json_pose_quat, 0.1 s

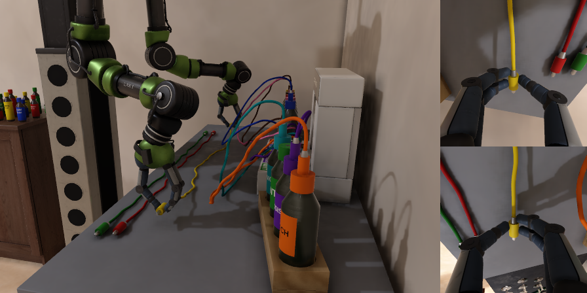R 264 -388 50, 16 -12 -98, 98 -9 17, 11, tips 0 -15 144, 12 12 146, -12 14 146. L 337 417 52, 13 10 -99, -99 9 -12, 12, tips 0 15 144, 12 -13 146, -12 -14 146. Base. Camera 483 -1061 396, -13 95 -29, 99 13 0
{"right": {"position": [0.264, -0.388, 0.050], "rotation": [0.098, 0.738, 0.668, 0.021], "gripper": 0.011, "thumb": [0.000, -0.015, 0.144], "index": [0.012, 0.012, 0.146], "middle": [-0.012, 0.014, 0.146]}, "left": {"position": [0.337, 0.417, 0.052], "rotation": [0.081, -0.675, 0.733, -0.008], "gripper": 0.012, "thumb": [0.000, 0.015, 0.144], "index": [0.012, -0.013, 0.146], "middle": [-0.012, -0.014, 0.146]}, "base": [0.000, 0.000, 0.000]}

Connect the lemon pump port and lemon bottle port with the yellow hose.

{"right": {"position": [0.263, -0.388, 0.050], "rotation": [0.094, 0.735, 0.671, 0.023], "gripper": 0.000, "thumb": [0.000, -0.005, 0.141], "index": [0.012, 0.006, 0.144], "middle": [-0.012, 0.007, 0.143]}, "left": {"position": [0.336, 0.417, 0.051], "rotation": [0.081, -0.675, 0.733, -0.009], "gripper": 0.000, "thumb": [0.000, 0.010, 0.142], "index": [0.012, -0.009, 0.144], "middle": [-0.012, -0.008, 0.144]}}
